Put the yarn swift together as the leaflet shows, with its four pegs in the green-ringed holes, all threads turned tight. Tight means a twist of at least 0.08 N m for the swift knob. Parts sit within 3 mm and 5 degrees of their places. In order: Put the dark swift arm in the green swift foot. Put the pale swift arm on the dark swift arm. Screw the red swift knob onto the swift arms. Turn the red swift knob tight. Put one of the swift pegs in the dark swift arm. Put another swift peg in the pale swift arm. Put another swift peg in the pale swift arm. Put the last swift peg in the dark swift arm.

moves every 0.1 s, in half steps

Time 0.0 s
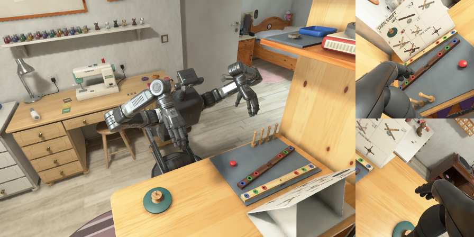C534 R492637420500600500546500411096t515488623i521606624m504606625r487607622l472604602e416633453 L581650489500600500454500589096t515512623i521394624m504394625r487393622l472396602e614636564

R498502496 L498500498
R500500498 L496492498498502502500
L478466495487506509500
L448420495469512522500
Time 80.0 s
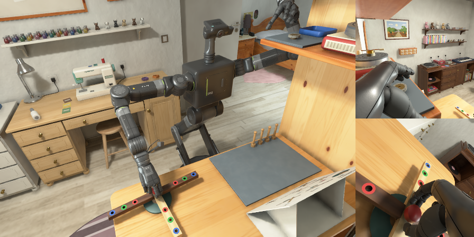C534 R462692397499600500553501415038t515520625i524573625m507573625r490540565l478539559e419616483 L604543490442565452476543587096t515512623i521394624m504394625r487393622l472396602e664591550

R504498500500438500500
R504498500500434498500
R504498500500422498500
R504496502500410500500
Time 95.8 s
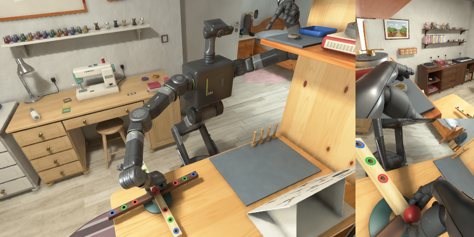C534 R463693398500600500563500578032t515520624i524568625m506566626r490540566l478539559e448632450 L604543490442565452476543587096t515512623i521394624m504394625r487393622l472396602e664591550

Rt501506500i500499500m500498499
R500498502500528500500t501512499i499498499m500497498r500500497l501501498
R502498500498568500500t501515497i499496498m500495497
R502496502500600500500r500500497l501501497e418480563
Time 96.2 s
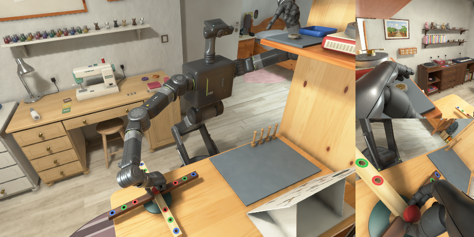C534 R463693397500600500578500563027t515523624i524566625m506565624r490540564l479539558e444632453 L605543490442565452476543587096t515512623i521394624m504394625r487393622l472396602e664591550

R502496502500610500500t501514497i499493499m499493498r500500497
R502496502500616498500l500500498
R502494502498616500500r500500497l500500498
R502496502498610500500t502514497m500494498l500500498
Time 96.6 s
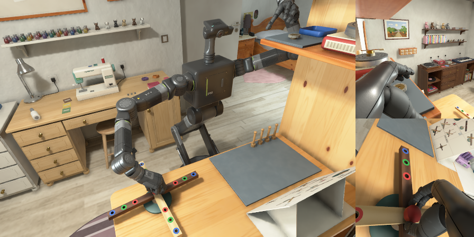C534 R463693397499600500600501490026t514524624i524566625m506564625r490540561l479540555e427625469 L604543490442565452476543587096t515512623i521394624m504394625r487393622l472396602e664591550

R502496500498602498500r500501497l500501498
R500496500498594498500
R500496502500578498500r500501498l500501498
R502496502500566500500
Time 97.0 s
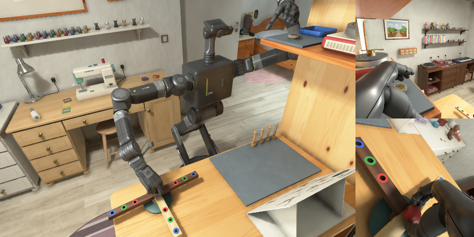C534 R462693397500600500574500433026t514524624i524566625m506565625r490541558l478541553e420618480 L604543490442565452476543587096t515512623i521394624m504394625r487393622l472396602e664591550

R502496502500562500500
R502496502498560500500r500501499l500501499e493492514
R502496502498560500500
R502496502500560500500
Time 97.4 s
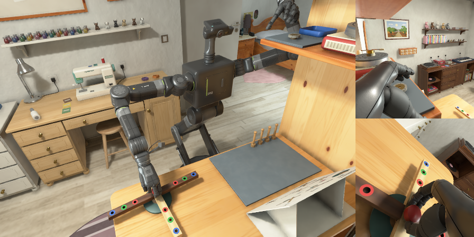C534 R462693397500600500540500408026t514524624i524566625m506565625r490542557l478542551e419616483 L604543490442565452476543587096t515512623i521394624m504394625r487393622l472396602e664591550

R502498502500560500500
R504498502500568502500
R502496502500580502500
R502496500500590500500
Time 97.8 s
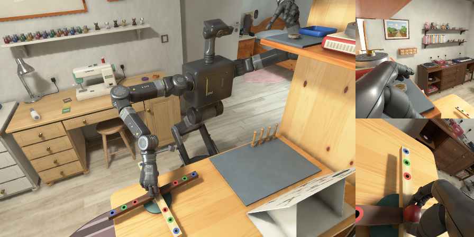C534 R462693397500600501494501400026t514525624i524566625m506565625r490542556l478542551e420617481 L604543490442565452476543587096t515512623i521394624m504394625r487393622l472396602e664591550

R502498500500600500500
R502496500500610502500
R500496500500614502500
R500496500500616502500
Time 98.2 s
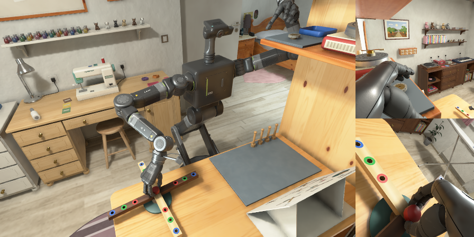C534 R462693397501600500429501430026t514524624i524566625m506565625r490542556l478542551e426625470 L604543490442565452476543587096t515512623i521394624m504394625r487393622l472396602e664591550

R500496502500616502500
R502496502502608502500e564536436
R502496502502572502500
hold
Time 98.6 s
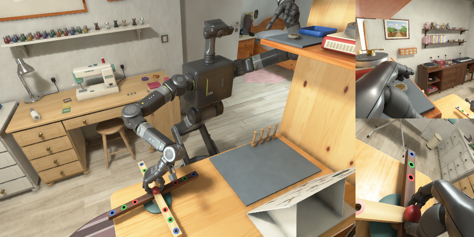C534 R462693397500600500400500491026t514524624i524566625m506565625r490542556l478542551e437632459 L605543490442565452476543587096t515512623i521394624m504394625r487393622l472396602e664591550

hold
hold
Rt501507499i499497499m500497499
Rt499500500i500499500m500499500
R502496500500498500500t500499500i500501500m500501500
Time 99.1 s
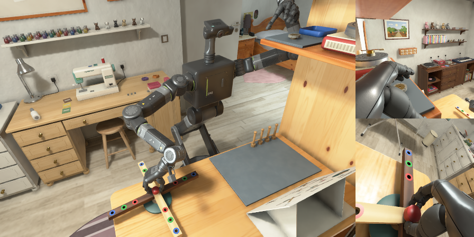C534 R462693397500600501400500493027t514523624i523566625m506565625r490542556l478542551e438632458 L604543490442565452476543587096t515512623i521394624m504394625r487393622l472396602e664591550

R502496502500490500500t500499500i500502500m500502500
R502498500498456500500t500498500i500502500m500502500
R500498500498416500500t500497500i500503500m500503500
R500498500500392500500i500503500m500503500
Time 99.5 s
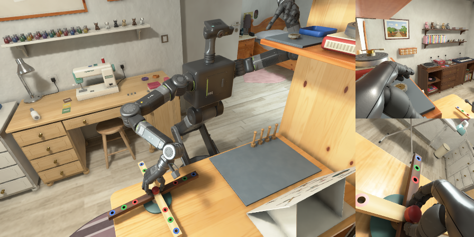C534 R462693397500600500406500465033t514521624i524569626m506568625r490542556l478542551e433630463 L605543490442565452476543587096t515512623i521394624m504394625r487393622l472396602e664591550

R502496502500386500500t500499500i500504500m500504500r500500501l500500501
R504498502500384500500m500503500r500499502l501498502
R502498502500384500500t501501500r500498506l500499502
R502498502500394498500r500500504l501498505
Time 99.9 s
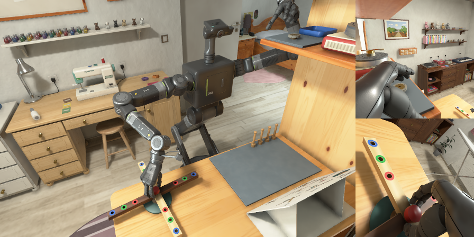C534 R462693397499600501459500409038t514520624i524573626m506572625r490541559l478541553e422621476 L604543490442565452476543587096t515512623i521394624m504394625r487393622l472396602e664591550

R504496502500404498500r500500503l500499504
R504498500500414498500r500500502l500500503
R502498500498426498500m501501500l500500502
R500498500498436498500r500500502l501499502
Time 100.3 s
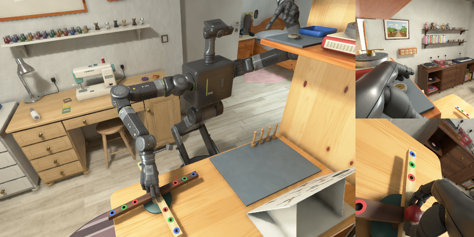C534 R463693397500600501519501402037t515520624i524573626m506573625r490541563l478540557e419615482 L604543490442565452476543587096t515512623i521394624m504394625r487393622l472396602e664591550

R500496500500440500500r500500502l500500501
R502496498500440500500l500500501
R504498500500440500500r500500502
R502498502500440500500
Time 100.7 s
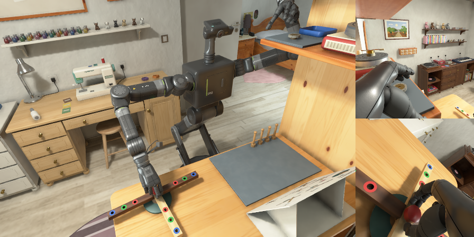C534 R462693397500600501553501415038t515520624i524573626m507573625r490541565l478539559e420616482 L604543490442565452476543587096t515512623i521394624m504394625r487393622l472396602e664591550

R502498502500438500500
R504498502500428500500
R504498502500412498500
R504496500498400498500
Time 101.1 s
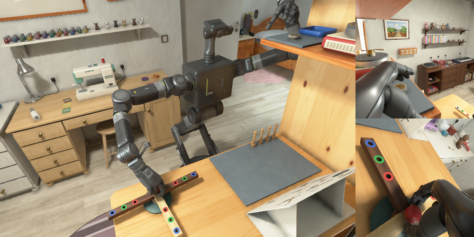C534 R462693397499600500585501448038t515521624i524573626m507573625r490541566l478539559e423621476 L604543490442565452476543587096t515512623i521394624m504394625r487393622l472396602e664591550

R504498500498390500500
R504498502500406500500e554536433
R504498502502446500500
hold
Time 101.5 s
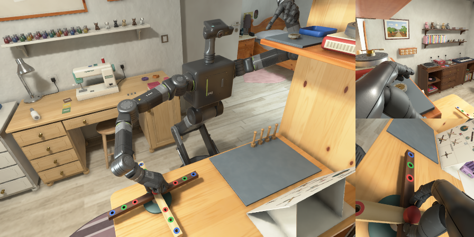C534 R463693397501600500599499514038t515520624i524573626m507573625r490541566l478539559e431628464 L604543490442565452476543587096t515512623i521394624m504394625r487393622l472396602e664591550

R500500504
hold
hold
hold
hold
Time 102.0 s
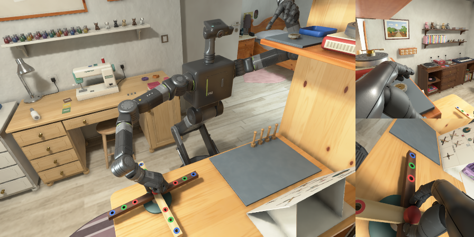C534 R463693397501600500599499515038t515520624i524573626m507573625r490541566l478539559e432628464 L604543490442565452476543587096t515512623i521394624m504394625r487393622l472396602e664591550

R500498500
hold
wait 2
Rt500505500i500494500m500495500
hold
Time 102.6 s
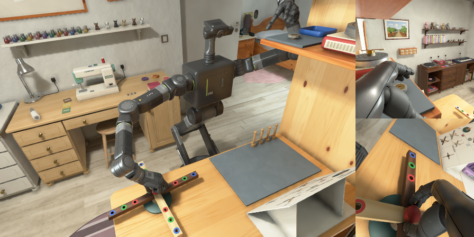C534 R463693397500600500599500515034t515522625i524570626m507571625r490541566l478539559e432628464 L604543490442565452476543587096t515512623i521394624m504394625r487393622l472396602e664591550

R502498502500502500500t500501500i500494500m500495500
Rt500499500i500495500m500495500
R502498502500502500500t500502500i500499500m500499500
R502498500500508502500t501510498i499497499m499497499r500500499l501500499
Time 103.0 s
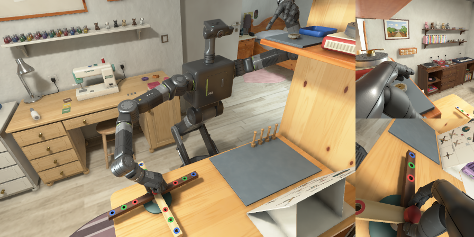C534 R463693397500600500599499514030t515522625i524566626m507567626r490541566l478539559e432628464 L604543490442565452476543587096t515512623i521394624m504394625r487393622l472396602e664591550

R500498500500544502500t501518496i499494498m499495497r500500497l501500497
R502498500500580500500t502520495i499492497m500493497
R502498500498604500500i499492497r499500497l500500497
R502498500498604500500t502519495i499490497m500492497r499500497
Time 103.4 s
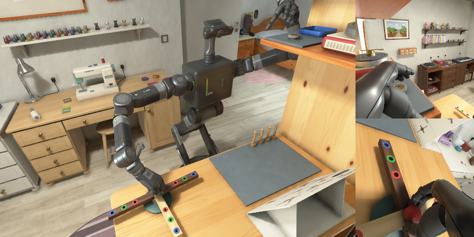C534 R462693397499600500591501459026t514525624i524565625m506566625r490541562l479539556e424623473 L604543490442565452476543587096t515512623i521394624m504394625r487393622l472396602e664591550

R502496500498586500500r500500497l500501498
R502496500498564498500r500500497l501501498
R502498498500550500500
R502498498500548500500r500501497l500501498
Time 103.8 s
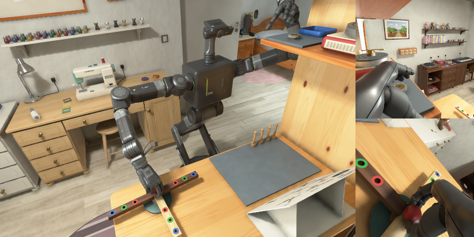C534 R462693397500600500565501424026t514524624i525565625m506565624r490541559l479541553e420617481 L604543490442565452476543587096t515512623i521394624m504394625r487393622l472396602e664591550

R502498500500548500500
R502498500500546500500
R502498500500546500500t504519495r500501498l500501499
R502498500500548500500
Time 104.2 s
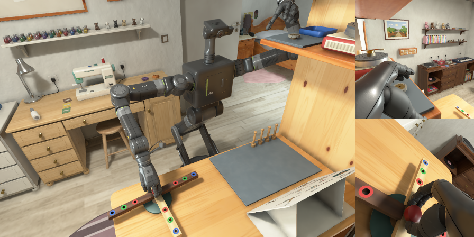C534 R462693397500600500537500407026t513525624i525565625m506566625r490542557l478542551e419615483 L604543490442565452476543587096t515512623i521394624m504394625r487393622l472396602e664591550

R500498500500548500500
R500498500500548500500t506519495r499501499
R500496498498548500500
R500496498498548500500
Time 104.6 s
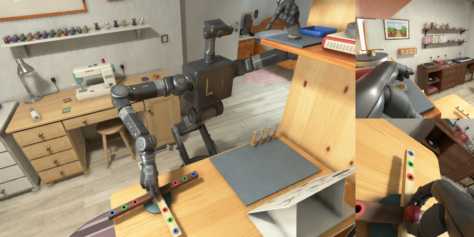C534 R462693397500600500506500400026t512525624i525565625m506566625r490543556l478542551e420615482 L604543490442565452476543587096t515512623i521394624m504394625r487393622l472396602e664591550

R500496498500538500500t508519495i497491497
R500496498500526500500
R500496500500520500500
R504496500500516500500
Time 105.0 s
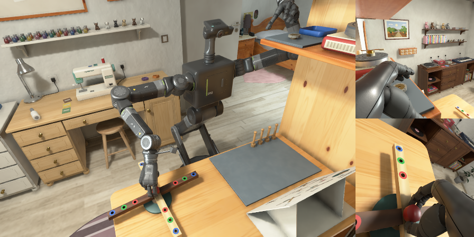C534 R462693397500600500487500401026t513524624i524565625m506565624r489543556l478542551e420616481 L604543490442565452476543587096t515512623i521394624m504394625r487393622l472396602e664591550

R504498500500516500500
R504498500500516500500
R504496500500516500500t509520495i498489497m500494498
R506498500500516500500
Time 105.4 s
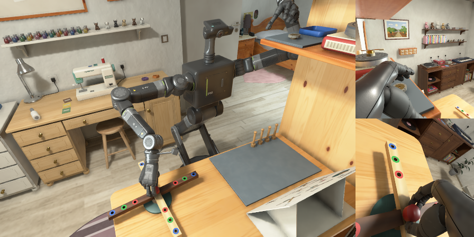C534 R461693397500600500478500402025t512525624i524566625m506564624r489543556l478542551e421617480 L604543490442565452476543587096t515512623i521394624m504394625r487393622l472396602e664591550

R506498500500516500500
R502498500500500500500
hold
Rt511520495m499495499
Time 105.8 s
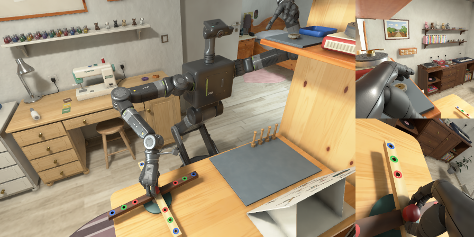C534 R461693397500600500476499403025t513525624i524566625m506564624r489543556l478542551e421618479 L604543490442565452476543587096t515512623i521394624m504394625r487393622l472396602e664591550

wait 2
R504498500500500500500t509518495i498489497m500497498
R504494500t504508499i499495499m500499500
R504478500t500499500i500501500m500501500
R506458500m500501500
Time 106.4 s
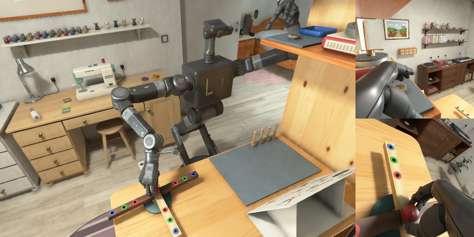C534 R461691397500600499476499403029t513522625i524567625m505565625r489543556l478542551e421617480 L604543490442565452476543587096t515512623i521394624m504394625r487393622l472396602e664591550

R520440505500498500500t500499500i500501500m500501500
R541440512500492500500t500499500i500502500m500502500
R579456525502484500500t501494500i500507500m500509500r500499502l500500502
R612476534502478500500t501495500i500508500m501510500r500498506l501498505
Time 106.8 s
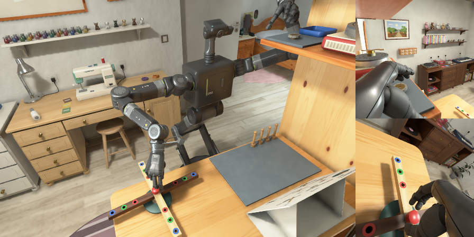C534 R472681400500600500483500401037t513519624i524572625m505571625r490542557l478542552e420617480 L604543490442565452476543587096t515512623i521394624m504394625r487393622l472396602e664591550

R632488542500474500500t502497500r500499505l501497505
R634492544500472500500l501498505
R632492548500472500500r501498503l500500503
R629492553502472500500r501498503l500500502
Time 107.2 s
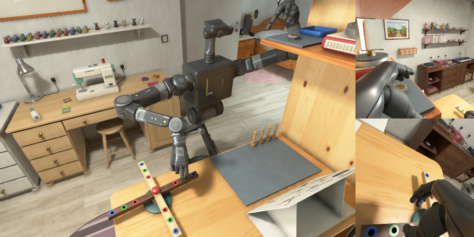C534 R499679409500600499503499400043t515518624i524576625m506576625r490540563l478540558e426624471 L604543490442565452476543587096t515512623i521394624m504394625r487393622l472396602e664591550

R627490557500472500500r500499503l500500502
R625492559500472500500e564546438
R627494561500472500500e572542434
R624494565502472500500r500501501
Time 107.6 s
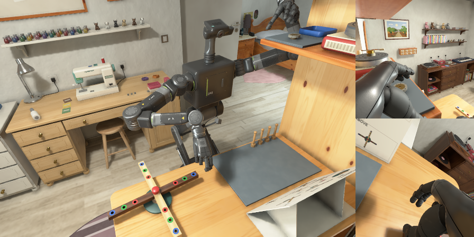C534 R524678421500600499522500402043t515518624i524576625m506576625r490540565l478540560e438634458 L605543490442565452476543587096t515512623i521394624m504394625r487393622l472396602e664591550

R622494569502472500500
R620496571500472500500
R616498575500472500500
R616496579500472500500
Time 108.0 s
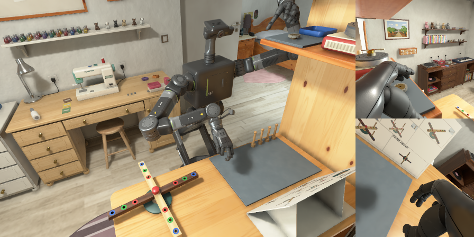C534 R548677436499600500540500409043t515518624i524576625m506576625r490540566l478540560e458643447 L605543490442565452476543587096t515512623i521394624m504394625r487393622l472396602e664591550

R613496583500472500500e618526463
R611498582500472498500e622520473
R607500584502472498500e621518483
R605500590502472500500e627518493
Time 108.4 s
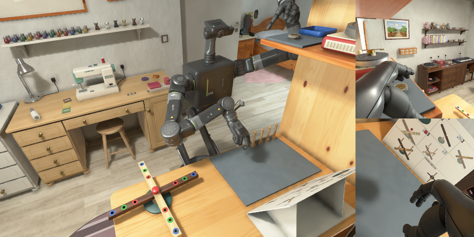C534 R571678453500600500558500418043t515518624i524576625m506576625r490540566l478540560e483648441 L605543490442565452476543587096t515512623i521394624m504394625r487393622l472396602e664591550

R601500592500472500500e626514503
R599500594500472498500e622510511
R595502594500474498500
R589500591500474498500
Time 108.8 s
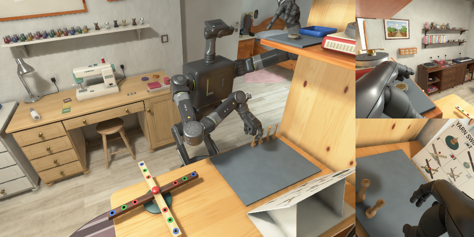C534 R591678471500600500572500430043t515518624i524576625m506576625r490540566l478540560e509650442 L605543490442565452476543587096t515512623i521394624m504394625r487393622l472396602e664591550

R570502576500480500500
R547502555500486500500
R522500527500492498500
R505498510
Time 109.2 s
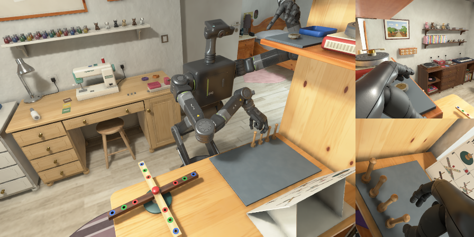C534 R600678481500600500578500438043t515518624i524576625m506576625r490540566l478540560e522651447 L605543490442565452476543587096t515512623i521394624m504394625r487393622l472396602e664591550

hold
hold
hold
hold
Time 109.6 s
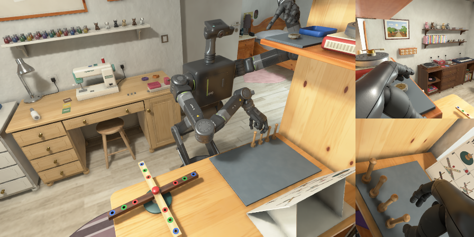C534 R600678481500600500578500438043t515518624i524576625m506576625r490540566l478540560e522651447 L605543490442565452476543587096t515512623i521394624m504394625r487393622l472396602e664591550

hold
R494498500
hold
hold
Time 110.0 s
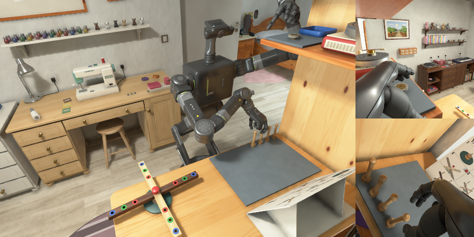C534 R600678481500600500578500438043t515518624i524576625m506576625r490540566l478540560e522651447 L605543490442565452476543587096t515512623i521394624m504394625r487393622l472396602e664591550

hold
hold
R496514506t500505500i500495500m500496500
R493532510
R494544508t500505500i500495500m500496500e490518505
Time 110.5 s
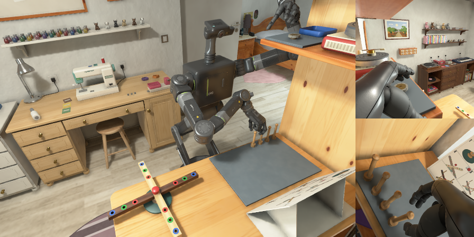C534 R599683482500600500578500438035t515522624i524571625m506572625r490540566l478540560e521653447 L605543490442565452476543587096t515512623i521394624m504394625r487393622l472396602e664591550

R496540504t500504500i500495500m500496500
R498524500t500504500i500495500m500496500
Rt500504500i500495500m500496500
R498498500t500504500i500495500m500496501
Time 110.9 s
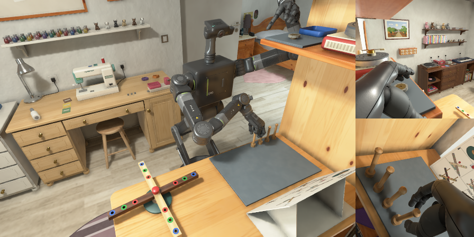C534 R599687482500600500578500438025t515526625i524565626m506567625r490540566l478540560e520655448 L605543490442565452476543587096t515512623i521394624m504394625r487393622l472396602e664591550

Rt500505500i500494500m500496501
Rt500505500i500494500m500495500
Rt500505500i500494500m500494500
Rt500505500i500494500m500494500
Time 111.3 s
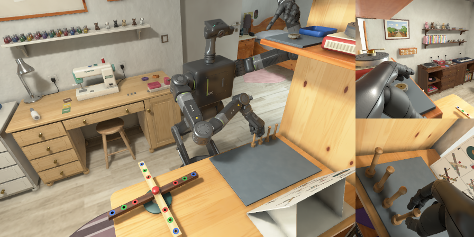C534 R599687482500600500578500438012t515532625i524558626m506561626r490540566l478540560e520655448 L605543490442565452476543587096t515512623i521394624m504394625r487393622l472396602e664591550

Rt500505500i500494500m500494500
Rt500505500i500494500m500494500
Rt500505500i500495500m500494500
Rt500504499i499498499m500498499
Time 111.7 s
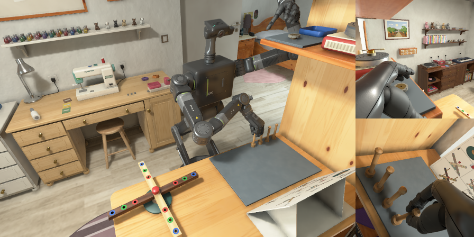C534 R599687482500600500578500438005t515535625i525553626m506556627r490540566l478540560e520655448 L605543490442565452476543587096t515512623i521394624m504394625r487393622l472396602e664591550

Rt500509497i498497498m500497497r500500498l501500498
Rt501513495i498495497m499495496r500500497
Rt501510496i500500499m500497498r500500497l501500497
R498494500t500507498i501502500r500500497
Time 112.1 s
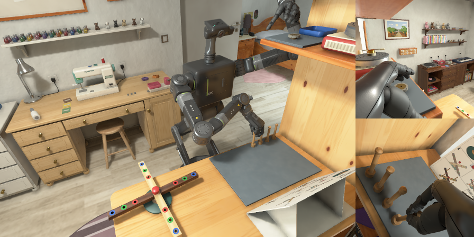C534 R599687482500600500578500438000t516537624i522547625m506557625r490540563l479540557e520655448 L605543490442565452476543587096t515512623i521394624m504394625r487393622l472396602e664591550

R498488500t499503499i501503500m500497499r500500497l500500498
R498476500i501503500r500500497l500500498
R496464500t500506499i500501500m499495499r500501498l500500498
R490452495l500501498
